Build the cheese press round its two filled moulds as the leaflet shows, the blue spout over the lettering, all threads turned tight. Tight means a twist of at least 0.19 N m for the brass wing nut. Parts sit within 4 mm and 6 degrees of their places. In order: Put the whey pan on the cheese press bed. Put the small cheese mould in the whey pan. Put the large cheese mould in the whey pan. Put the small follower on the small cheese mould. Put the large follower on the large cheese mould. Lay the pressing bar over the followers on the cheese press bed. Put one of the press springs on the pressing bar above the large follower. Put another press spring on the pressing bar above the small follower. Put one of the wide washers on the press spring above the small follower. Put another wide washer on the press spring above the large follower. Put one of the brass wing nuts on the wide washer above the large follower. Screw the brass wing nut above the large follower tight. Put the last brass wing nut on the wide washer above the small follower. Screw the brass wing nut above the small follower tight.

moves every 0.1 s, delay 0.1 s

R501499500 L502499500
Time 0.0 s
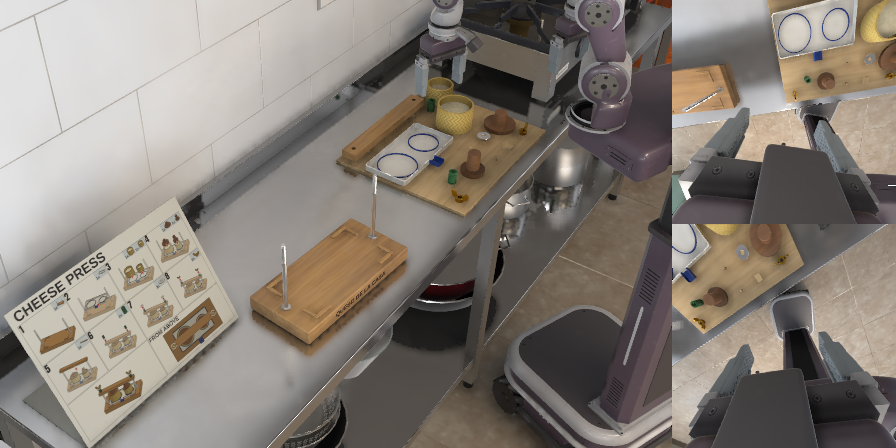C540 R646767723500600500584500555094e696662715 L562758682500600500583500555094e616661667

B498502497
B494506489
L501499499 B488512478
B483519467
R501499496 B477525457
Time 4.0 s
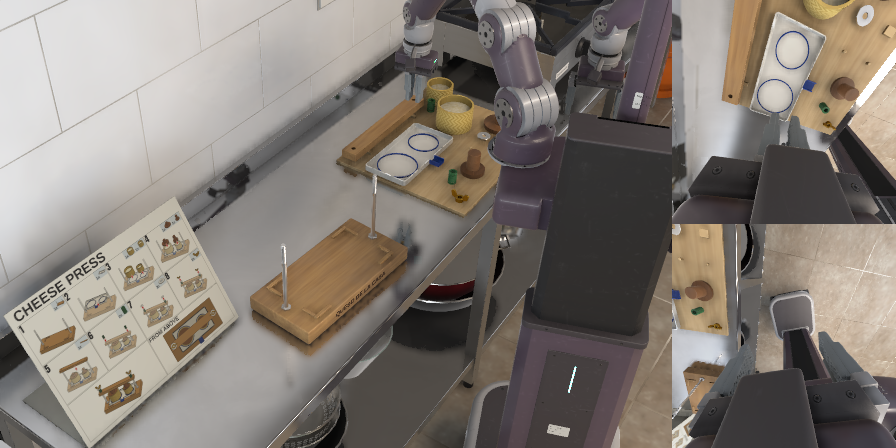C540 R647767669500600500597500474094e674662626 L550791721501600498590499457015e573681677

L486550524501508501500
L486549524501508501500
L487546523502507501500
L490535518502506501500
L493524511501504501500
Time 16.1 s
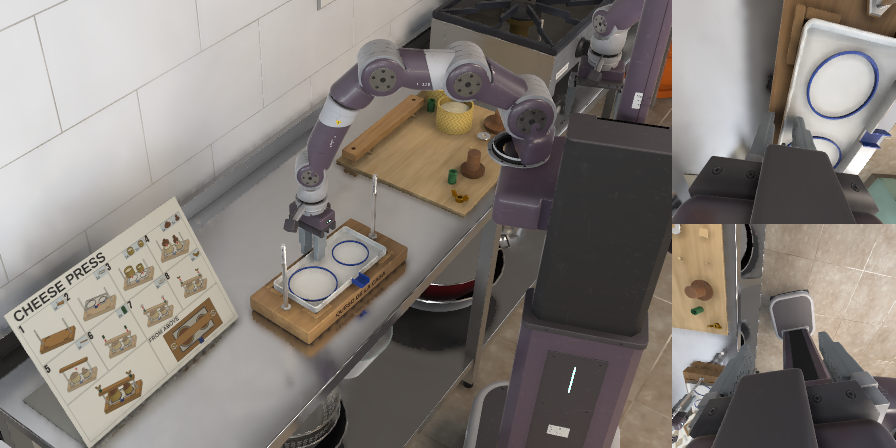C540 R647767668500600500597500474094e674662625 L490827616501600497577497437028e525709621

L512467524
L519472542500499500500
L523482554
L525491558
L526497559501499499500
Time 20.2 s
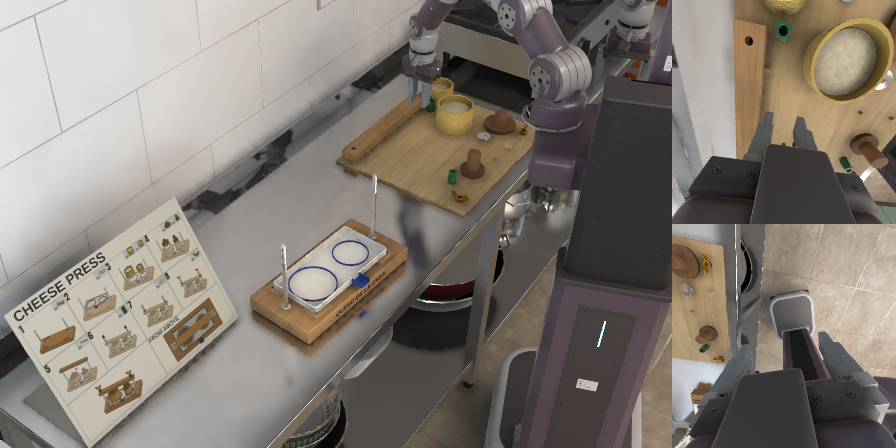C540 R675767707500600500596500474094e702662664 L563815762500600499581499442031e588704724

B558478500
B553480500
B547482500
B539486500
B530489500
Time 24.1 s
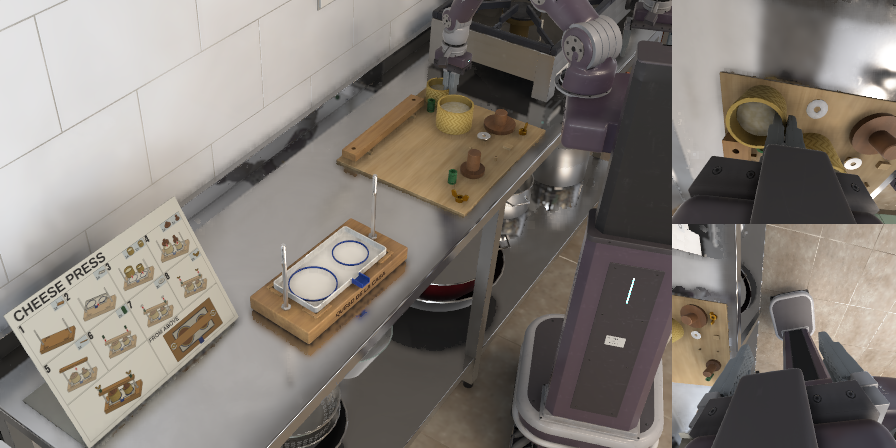C540 R695767735500600500596500474094e722662692 L584827790500600499580499441007e607713755

hold
hold
hold
L500498499
L500497499
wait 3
L501484499
L501467498
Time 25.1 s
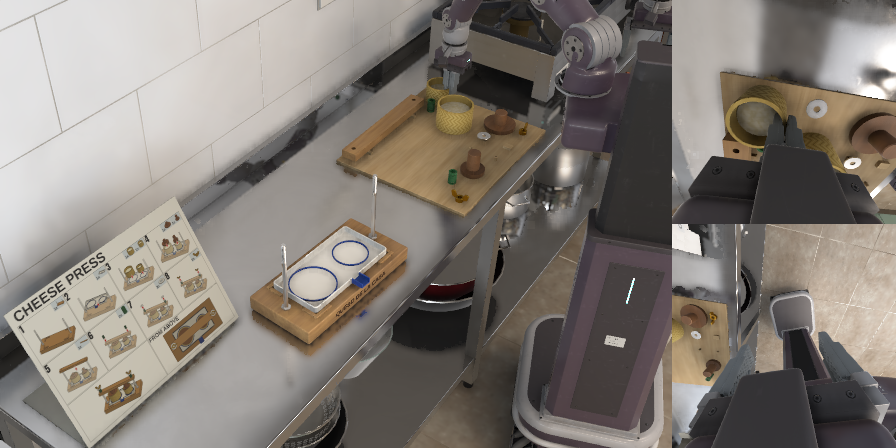C540 R695767735500600499596500474094e722662692 L584826790500600499580499441007e607711755

L502452495
L502442492
L503438486
L505441479
L507448469500499500500
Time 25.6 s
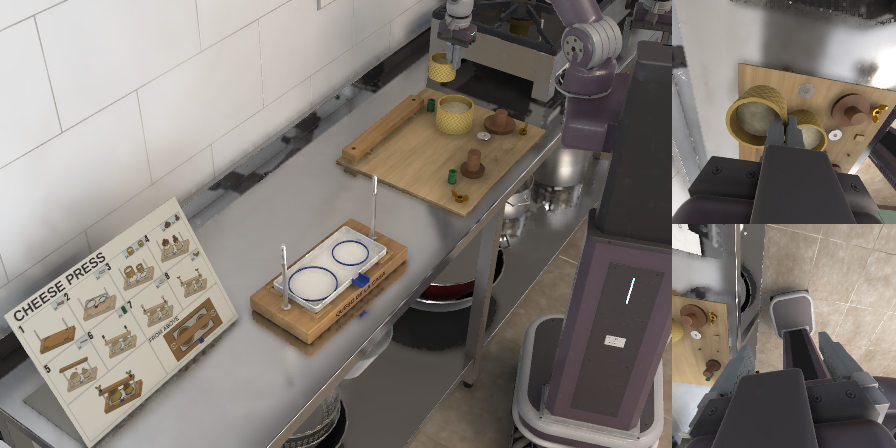C540 R695767735500600499596500474094e722662692 L585799786500600500580500441007e612688744

L508456458
L509468448499499500500
L508477442499498500500
L503482439
L498484438499499499500
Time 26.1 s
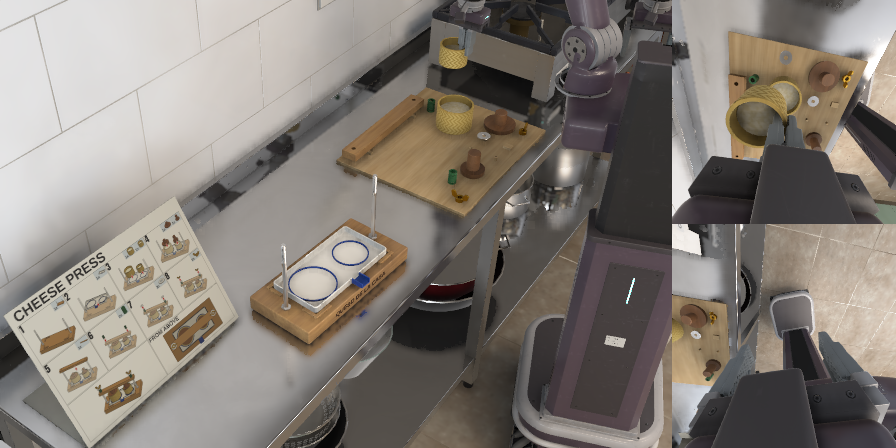C540 R695767735500600499596500474094e722662692 L589781761500600501582501443007e619669724

L493484439
L490484439499498500500
L486483440
L484483440
L482483441498499500500
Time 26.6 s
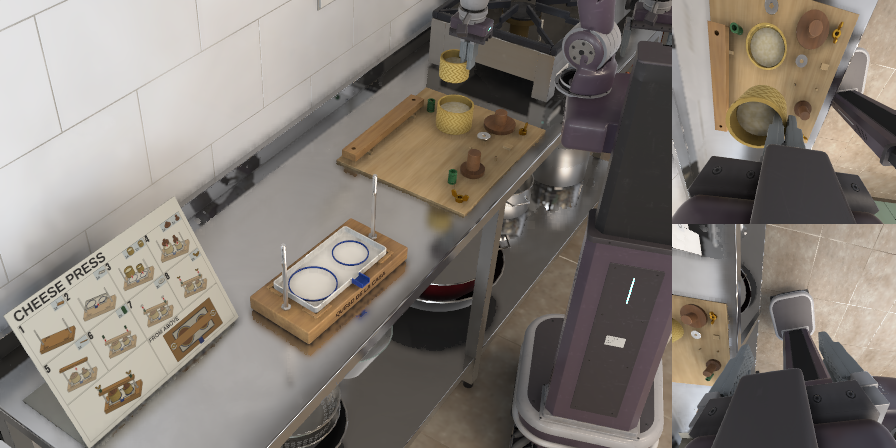C540 R695767735500600499596500474094e722662692 L585774732501600501583500445007e622662708

L481484442498498500500
L480484443
L479483442499499501500
L479483442499499501500
L480484442499498501500
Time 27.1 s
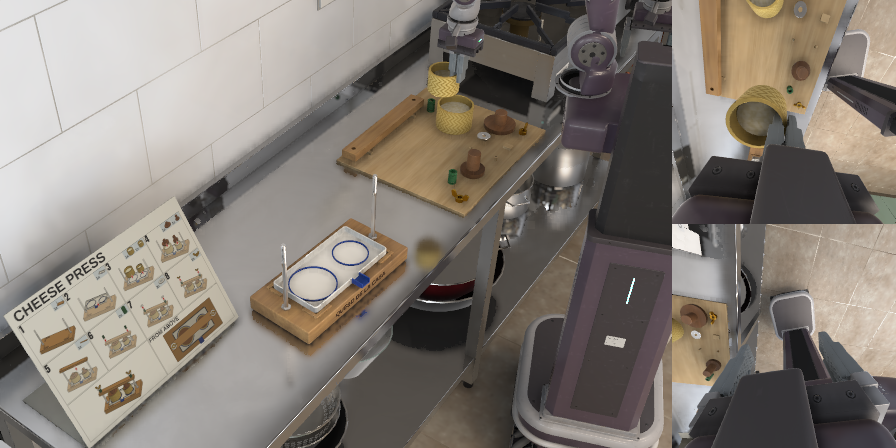C540 R695767735500600499596500474094e722662692 L573764699501600501585499447007e623659693

L480486442
L481490445
L485501458498499500500
L491510473
L496509488
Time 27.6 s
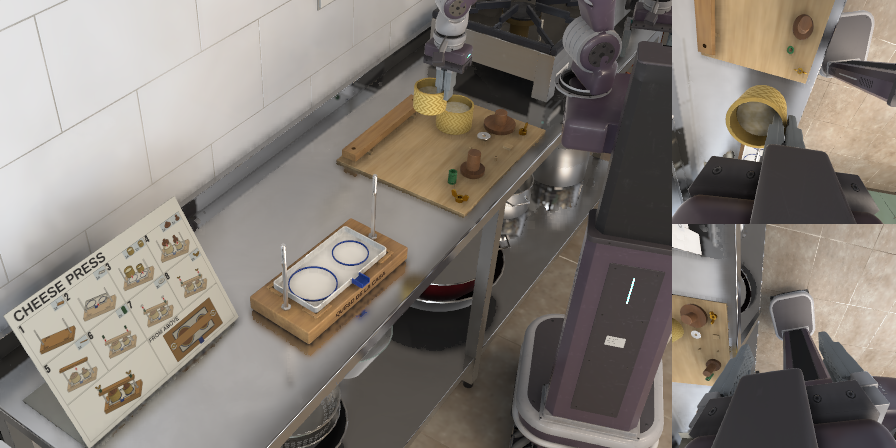C540 R695767735500600500596500474094e722662692 L564761672502600500586499449007e616662684

L500503496
L501499500500500501500
L502498500
hold
hold
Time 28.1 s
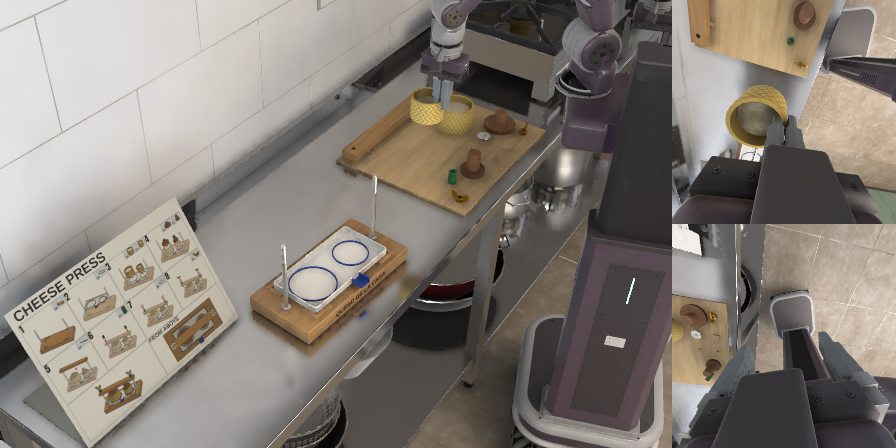C540 R695767735500600500596500474094e722662692 L563763670501600499586499449007e615662684

hold
L501499501
L501499501
L501499501
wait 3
B494502500
B484506500
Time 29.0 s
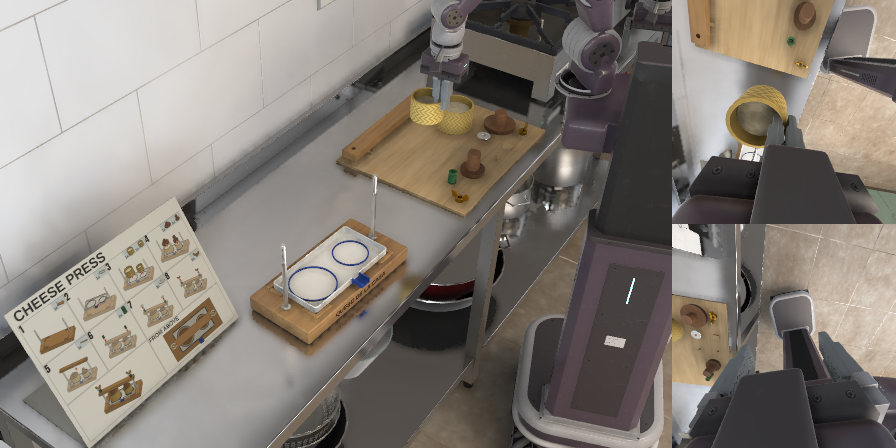C540 R695767735500600500596500474094e722662692 L563763671501600499586499449007e615662684

B472511499
B462515499
B454518499
B447520500
B442522499
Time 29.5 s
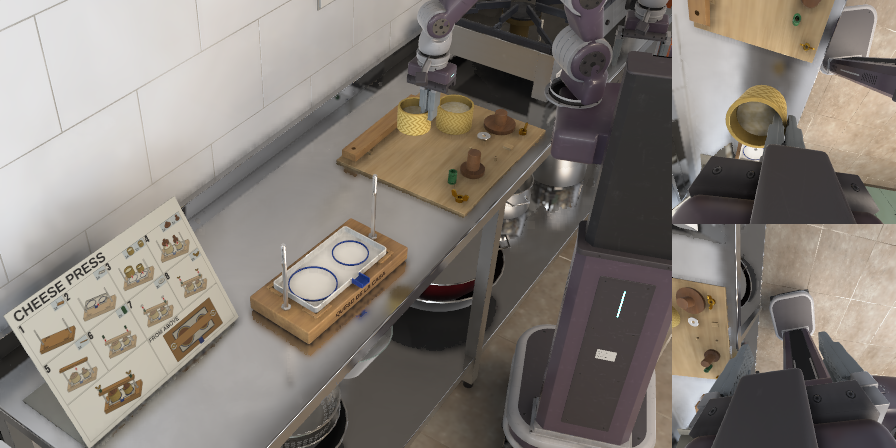C540 R683767718500600500596500474094e708662673 L551764655501600499586499449007e601662665

B439523499
B439523499
B442523499
B446521499
B452518499
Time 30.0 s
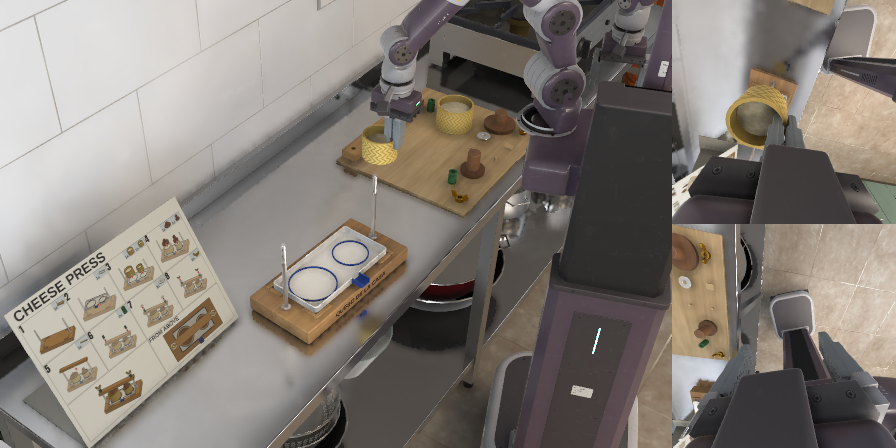C540 R664767693500600500596500473094e692662650 L532764630501600500586499449007e584662643

B461515500
B471512500
B482507500
B492503500
hold
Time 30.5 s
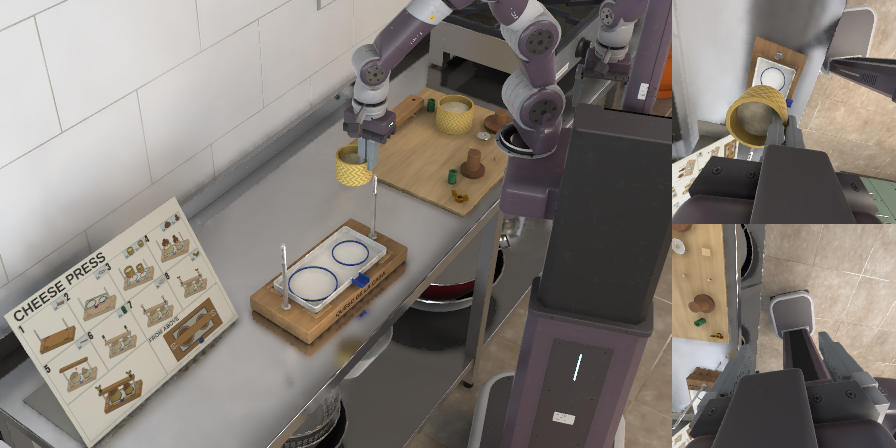C540 R652766676500600500596500473094e679662634 L519764613501600500586499448007e572662626

hold
hold
hold
hold
hold
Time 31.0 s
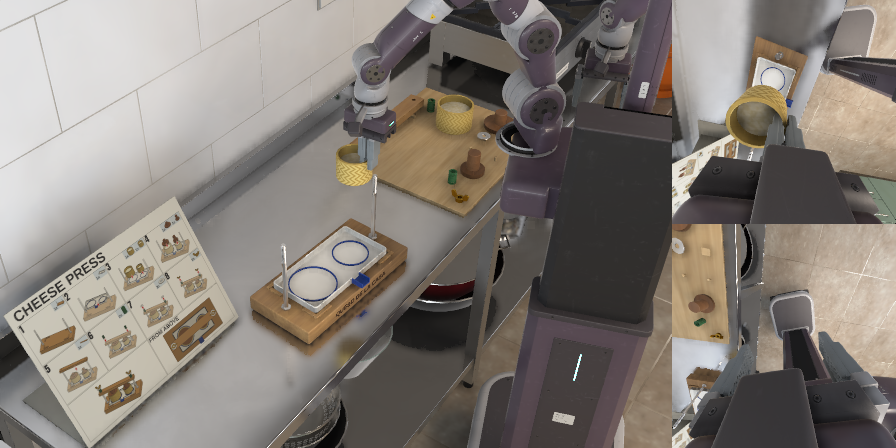C540 R652767676500600500596500473094e679662633 L520763613501600499586499448007e572662626

hold
hold
L502510501
L501524500
L500537500
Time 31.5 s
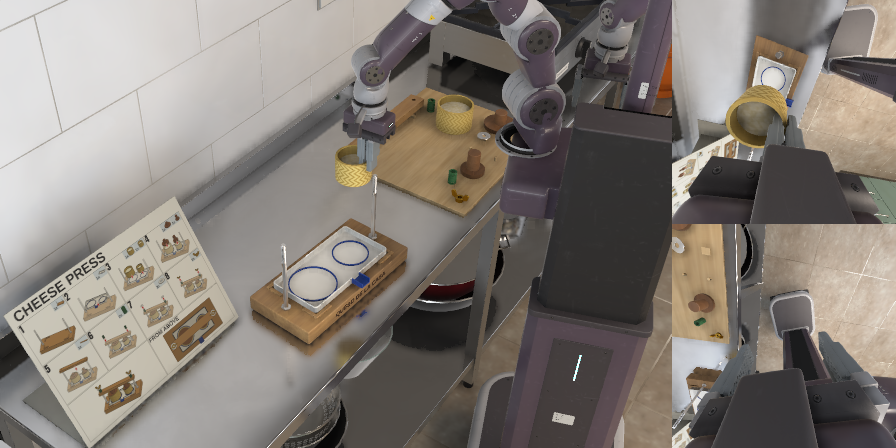C540 R652767676500600500596500473094e679662633 L520767613501600499586499448007e569664625

L500545500
L501550500
L501551500
L501549500
L502547500
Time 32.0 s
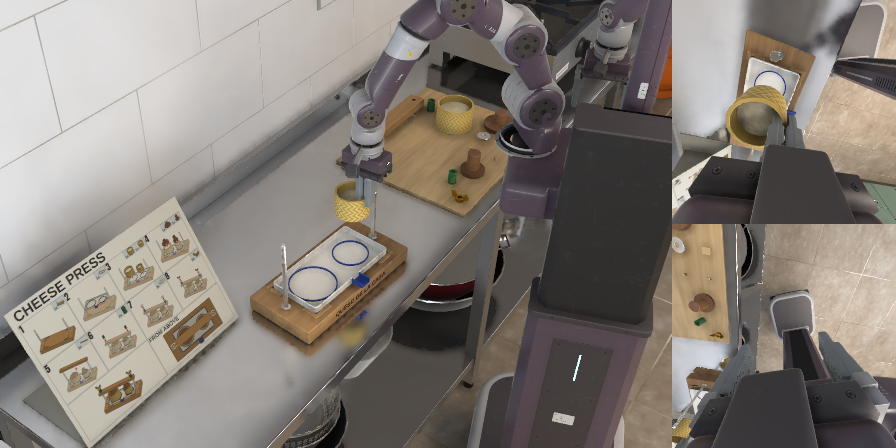C540 R652767676500600500596500473094e679662633 L519790613501600500586499448007e556674622

L502536500
L502523500
L501512500
L502506500
hold
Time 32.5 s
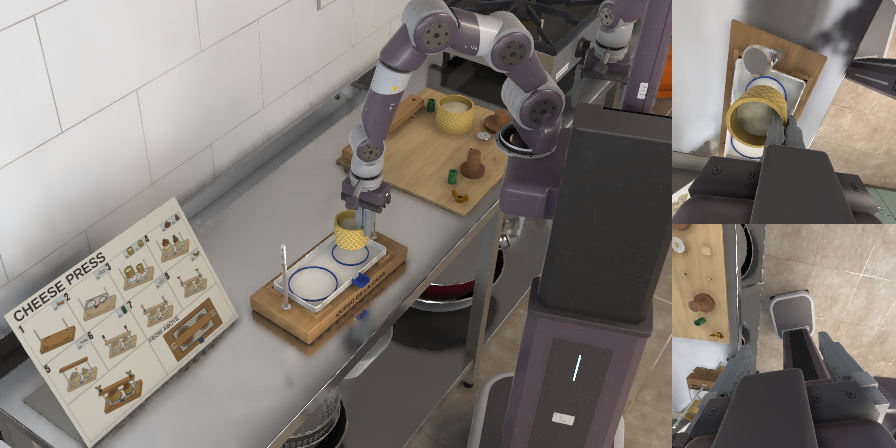C540 R652767676500600500596500473094e679662633 L519808613501600500586499448007e546687620

hold
hold
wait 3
L500506501500501501500
L500513501
L500516501
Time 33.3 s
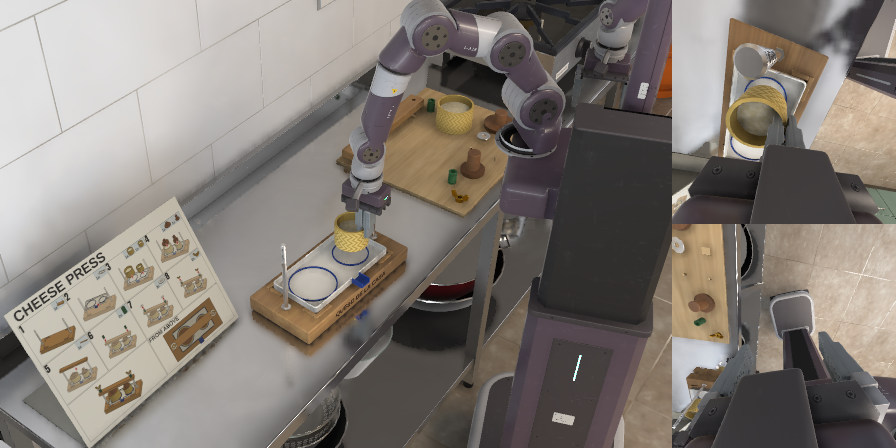C540 R652767676500600500596500473094e679662633 L519811613501600500585499448007e544689620

L500515501
L501510501
L501505500
L501502500
L501502500
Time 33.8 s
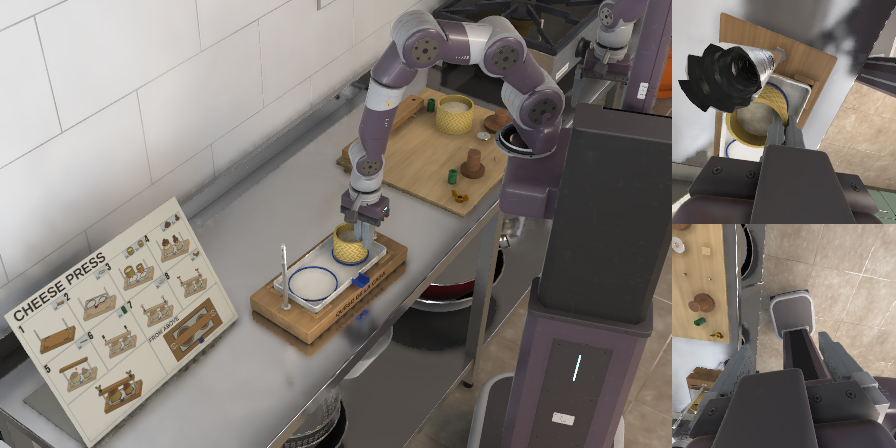C540 R652767676500600500596500473094e679662633 L519817614500600500585499448007e542693619

L501502500
L501502500
hold
hold
L501500501499500500523
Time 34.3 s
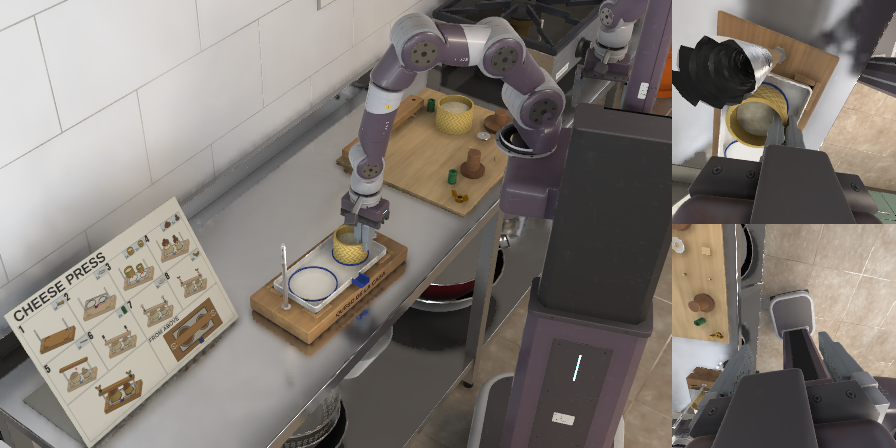C540 R652767676500600500596500473094e679662633 L519818613500600500585500448007e541695619

hold
L501500500500500500500
L501499500
hold
hold
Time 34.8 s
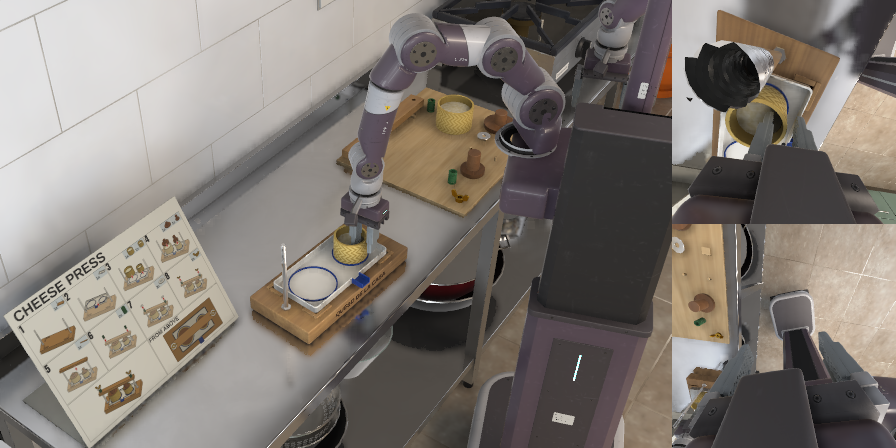C540 R652767676500600500596500473094e679662633 L519818614500600500585499448030e541695619

L501484500
L501466501
L503451502
L504442504
L506438509
